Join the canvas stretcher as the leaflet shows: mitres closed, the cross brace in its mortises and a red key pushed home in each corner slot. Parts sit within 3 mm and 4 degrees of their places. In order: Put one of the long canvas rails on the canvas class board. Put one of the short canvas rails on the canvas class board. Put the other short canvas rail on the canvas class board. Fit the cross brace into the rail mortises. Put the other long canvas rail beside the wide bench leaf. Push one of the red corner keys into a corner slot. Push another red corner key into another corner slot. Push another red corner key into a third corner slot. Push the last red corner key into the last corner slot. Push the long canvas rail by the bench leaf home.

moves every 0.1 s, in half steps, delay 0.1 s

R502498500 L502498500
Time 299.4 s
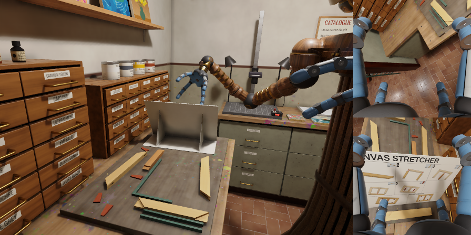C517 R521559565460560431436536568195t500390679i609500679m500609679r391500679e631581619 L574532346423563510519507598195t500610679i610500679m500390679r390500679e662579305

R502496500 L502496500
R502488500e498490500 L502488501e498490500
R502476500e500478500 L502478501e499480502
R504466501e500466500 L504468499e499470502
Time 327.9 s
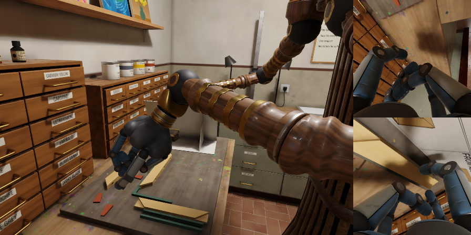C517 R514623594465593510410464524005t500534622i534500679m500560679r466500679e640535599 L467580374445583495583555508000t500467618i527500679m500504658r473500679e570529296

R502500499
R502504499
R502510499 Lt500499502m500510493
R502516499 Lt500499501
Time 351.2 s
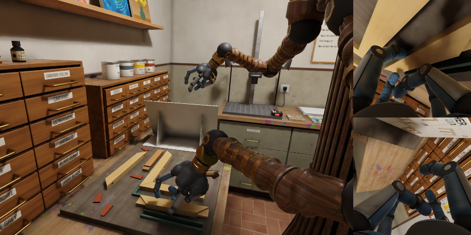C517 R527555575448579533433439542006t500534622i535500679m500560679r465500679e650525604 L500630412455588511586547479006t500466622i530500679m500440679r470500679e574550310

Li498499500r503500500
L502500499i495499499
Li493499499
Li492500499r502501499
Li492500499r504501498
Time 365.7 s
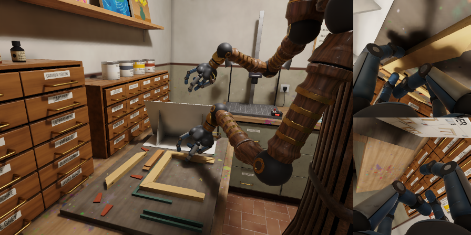C517 R527555575448579533433439542005t500534622i535500679m500560679r465500679e649525604 L520630506455588513585547476006t500465621i535500678m500440679r465500679e575584396

L535498488
L542500484
L548502483e561512495
L546500484e546508493
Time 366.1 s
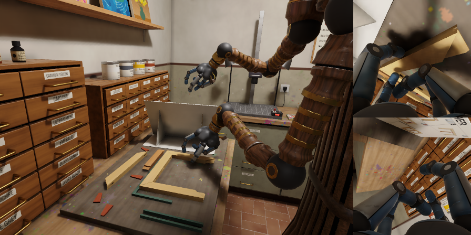C517 R527555575448579533433439542006t500534622i535500679m500560679r465500679e649525604 L528630504455588513585547476006t500465621i535500678m500440679r465500679e585586395

L543498486e511502487
L534500486e488498482
L526502486e490498485
L519500490e502500495
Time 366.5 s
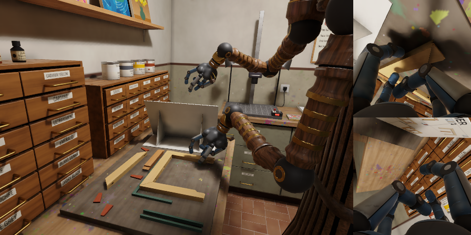C517 R527555575448579533433439542005t500534622i535500679m500560679r465500679e649525604 L536630502454588513585547476006t500465622i535500678m500440679r465500679e589587392

L513498495e508502502
L509498500e516504509
L505498502
L503500505
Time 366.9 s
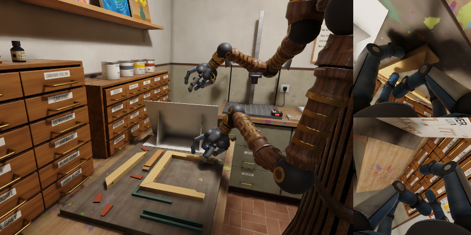C517 R527555575448579533433439542006t500534622i535500679m500560679r465500679e649525604 L538630501455588513585547476006t500465621i535500678m500440679r465500679e589587391

L503500505
L504498503
L502498499
L504500498
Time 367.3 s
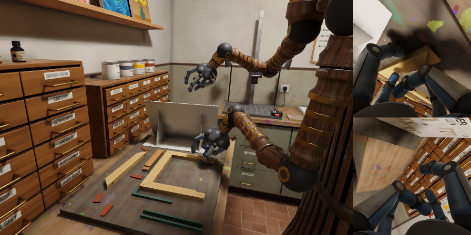C517 R527555575448579533433439542006t500534622i535500679m500560679r465500679e649525604 L539630503455588512585547476006t500466622i535500678m500440679r465500679e594587394

hold
hold
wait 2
L501498493
L500496491
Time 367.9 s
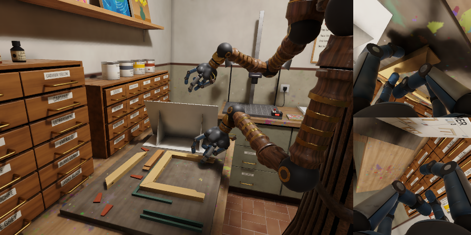C517 R527555575448579533433439542005t500534622i535500679m500560679r465500679e649525604 L539631503455588512585547476006t500465622i535500678m500440679r465500679e594587394

L500492491
L502484495
L500468496
L498458496500502500500e551502523
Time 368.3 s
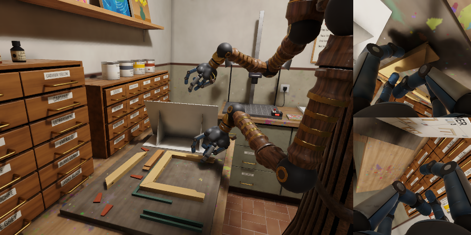C517 R527555575448579533433439542006t500534622i535500679m500560679r465500679e649525604 L538629502455588513585547476006t500465621i535500678m500440679r465500679e592587394

L488460495500510500500e541502517
L474468494500520500500e514500504
R500498496 L451482490499534498500e471498484
L434494492498546496500e436496471
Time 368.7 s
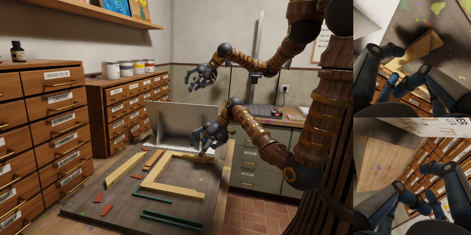C517 R527555575448579533433438542005t500534622i535500679m500560679r465500679e649525604 L535621502456589516583546469006t500466622i535500678m500440679r465500679e598588396

L423498492498552496500e428492471
L418498492500556496500e411484466
L417498493500558496500
L415498494498560496500
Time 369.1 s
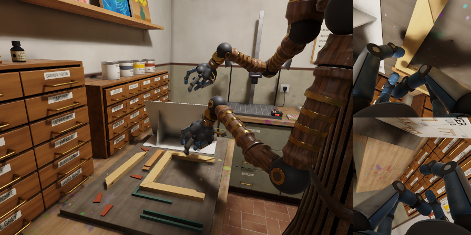C517 R526555575448579533433439542005t500534622i535500679m500560679r465500679e649525604 L520620501467590528567543439006t500465621i535500678m500440679r465500679e582586389

L415498494498560496500
L415496494498558496500
L416496495498558496500
L414496496498560496500
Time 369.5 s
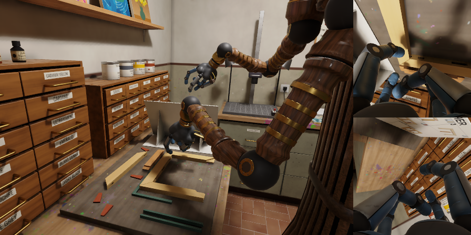C517 R527555575448579533433438542006t500534622i535500679m500560679r465500679e649525604 L502620501484592536535540415006t500466622i535500678m500440679r465500679e555576382

L414496496499558498500
L417494497499556498500
L428496498497550499500e414426526
L440496498498540501500e432438530
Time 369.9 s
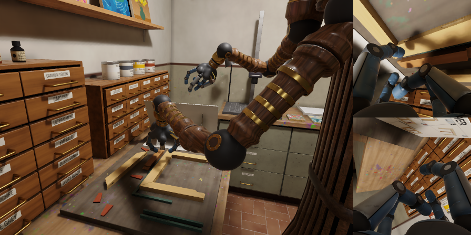C517 R527555575448579533433438542005t500534622i535500679m500560679r465500679e650525604 L484620501502593537495537407006t500465621i535500678m500440679r465500679e532561382

L460504497500528500500
L478510496500516500500
L492514498
L499512498
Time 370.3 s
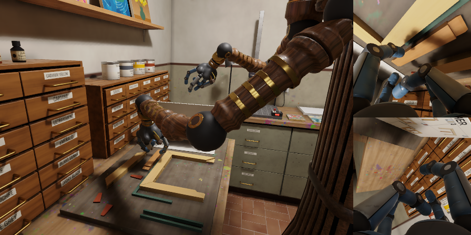C517 R527555575448579533433439542006t500534622i535500679m500560679r465500679e650525604 L474622500511593534474536410006t500465622i535500678m500440679r465500679e522551387

L503506496
hold
hold
hold
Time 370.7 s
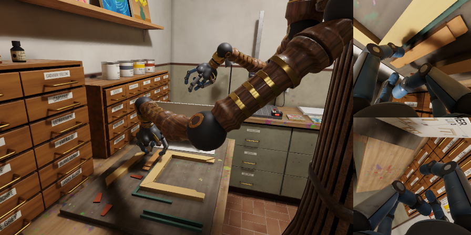C517 R527555575448579533433439542005t500534622i535500679m500560679r465500679e650525604 L474623500510593534474536410006t500465622i535500678m500440679r465500679e523552388

Li492500500r507500500
hold
Li494500500
hold
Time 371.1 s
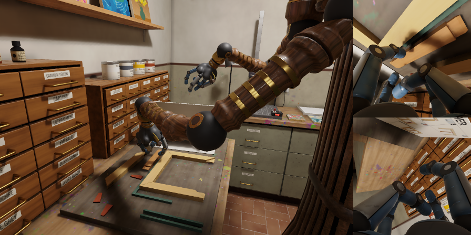C517 R527555575448579533433439542006t500534622i535500679m500560679r465500679e650525604 L474623500510593534474536410006t500465621i530500679m500440679r470500679e523552388

hold
hold
hold
hold
